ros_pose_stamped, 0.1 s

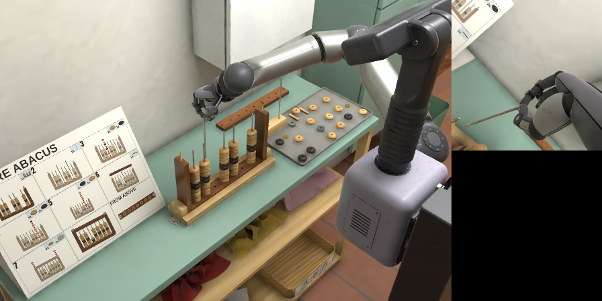R 556 39 237, 7 0 -100, 100 1 7, 0, tips 14 32 91, 16 44 92, 6 38 52, -8 36 47. Base. Camera -266 753 1086, 54 -52 -66, -69 -72 0
pose: {position: {x: 0.5559, y: 0.0392, z: 0.2373}, orientation: {x: 0.705, y: 0.709, z: 0.026, w: 0.027}}
gripper: {position: 0.0000}
thumb: {thumb_x: 0.0144, thumb_y: 0.0324, thumb_z: 0.0908}
index: {index_x: 0.0163, index_y: 0.0438, index_z: 0.0924}
middle: {middle_x: 0.0055, middle_y: 0.0379, middle_z: 0.0524}
ring: {ring_x: -0.0083, ring_y: 0.0357, ring_z: 0.0470}
base: {forward: 0.0000, left: 0.0000, turn_left: 0.000}

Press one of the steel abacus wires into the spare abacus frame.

pose: {position: {x: 0.5434, y: 0.0403, z: 0.2326}, orientation: {x: 0.704, y: 0.709, z: 0.026, w: 0.031}}
thumb: {thumb_x: 0.0155, thumb_y: 0.0426, thumb_z: 0.0845}
index: {index_x: 0.0179, index_y: 0.0331, index_z: 0.0851}
middle: {middle_x: 0.0055, middle_y: 0.0374, middle_z: 0.0531}
ring: {ring_x: -0.0083, ring_y: 0.0358, ring_z: 0.0469}
